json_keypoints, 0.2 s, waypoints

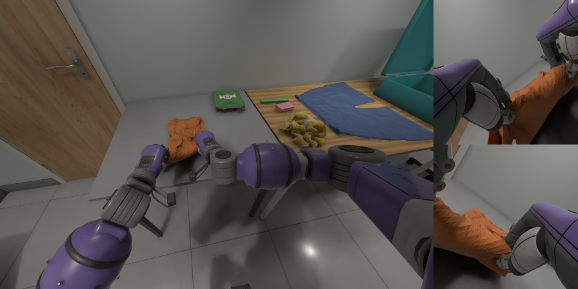R 559 -30 857, 49 8 -87, 86 14 49, 0, tips 15 40 124, 21 56 125, 4 55 125, -13 50 122. L 512 97 880, 57 -8 -81, -80 14 -58, 1, tips 16 -42 123, 21 -57 125, 4 -58 125, -12 -53 122. Base. Head -11 47. Camera 173 -16 1284, 67 -14 -73, -20 -98 0
{"right": {"points": [500.4, -39.6, 961.1, 550.1, -30.9, 851.8, 567.3, -28.1, 861.7], "thumb": [15.4, 40.5, 123.8], "index": [20.8, 56.0, 125.4], "middle": [4.2, 54.7, 125.0], "ring": [-12.6, 50.3, 122.0]}, "left": {"points": [442.7, 107.0, 978.2, 503.1, 98.4, 874.4, 520.0, 95.4, 886.5], "thumb": [15.9, -41.6, 123.0], "index": [20.8, -57.1, 124.9], "middle": [4.1, -58.1, 125.1], "ring": [-12.5, -53.3, 121.8]}, "base": [0.0, 0.0, 0.000], "head": [-0.199, 0.821]}

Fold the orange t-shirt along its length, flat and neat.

{"right": {"points": [485.5, -39.5, 946.3, 540.7, -31.0, 839.6, 557.8, -28.1, 850.7], "thumb": [15.5, 47.2, 121.7], "index": [21.1, 51.3, 124.2], "middle": [4.6, 52.5, 124.1], "ring": [-12.6, 50.2, 122.0]}, "left": {"points": [426.3, 106.5, 958.0, 490.7, 98.0, 856.6, 506.6, 95.1, 869.0], "thumb": [15.9, -44.0, 122.0], "index": [20.7, -54.1, 123.9], "middle": [4.2, -56.7, 124.0]}, "base": [0.2, -0.1, 0.000], "head": [-0.197, 0.821]}
